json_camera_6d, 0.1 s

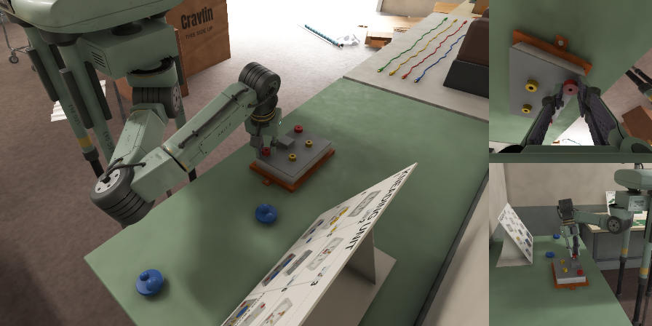R 61 -42 867, 12 53 84, -95 -18 25, 25. Base. Camera 622, -3 -75 -66
{"arm": {"position": [0.061, -0.042, 0.867], "rotation": [-0.280, 0.830, -0.482, -0.953, -0.179, 0.246], "gripper": 0.025}, "base": [0.000, 0.000, 0.000]}

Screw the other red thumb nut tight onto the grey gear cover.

{"arm": {"position": [0.061, -0.041, 0.869], "rotation": [-0.282, 0.830, -0.481, -0.952, -0.181, 0.247], "gripper": 0.017}, "base": [0.000, 0.000, 0.000]}
